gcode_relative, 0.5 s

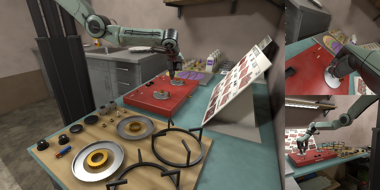R 231 639 92, -6 5 -100, -74 67 7, 0, tips 20 46 148, 22 67 150, 8 54 76, -14 52 68. Base. Camera 1005 258 373, -88 21 -43, 26 97 -4

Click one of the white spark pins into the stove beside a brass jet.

G91 G1 X-0.1 Y0.2 Z-2.2
